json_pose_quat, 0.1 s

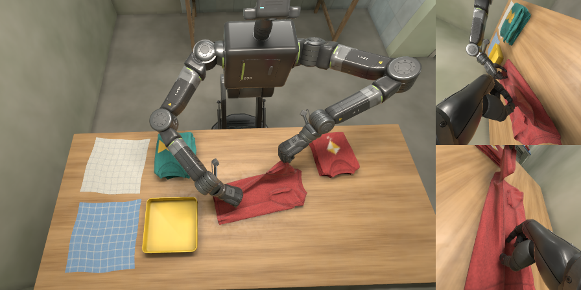R 556 -126 23, 7 0 -100, 17 99 1, 17, tips 15 25 124, 15 70 125, 6 44 75, -9 40 66, -21 39 60. L 432 103 142, 38 6 -92, -14 99 0, 0, tips 16 -39 123, 17 -54 124, 7 -45 63, -10 -43 56, -22 -42 51. Base. Camera 782 -191 1074, -42 1 -91, 3 100 -1
{"right": {"position": [0.556, -0.126, 0.023], "rotation": [0.035, 0.085, 0.996, 0.004], "gripper": 0.017, "thumb": [0.015, 0.025, 0.124], "index": [0.015, 0.070, 0.125], "middle": [0.006, 0.044, 0.075], "ring": [-0.009, 0.040, 0.066], "little": [-0.021, 0.039, 0.060]}, "left": {"position": [0.432, 0.103, 0.142], "rotation": [0.197, -0.070, 0.978, 0.014], "gripper": 0.000, "thumb": [0.016, -0.039, 0.123], "index": [0.017, -0.054, 0.124], "middle": [0.007, -0.045, 0.063], "ring": [-0.010, -0.043, 0.056], "little": [-0.022, -0.042, 0.051]}, "base": [0.000, 0.000, 0.000]}

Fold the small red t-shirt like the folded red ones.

{"right": {"index": [0.015, 0.069, 0.125]}, "left": {"position": [0.409, 0.100, 0.143], "rotation": [0.210, -0.071, 0.975, 0.013], "thumb": [0.016, -0.047, 0.120], "index": [0.018, -0.046, 0.121], "ring": [-0.011, -0.043, 0.055]}}
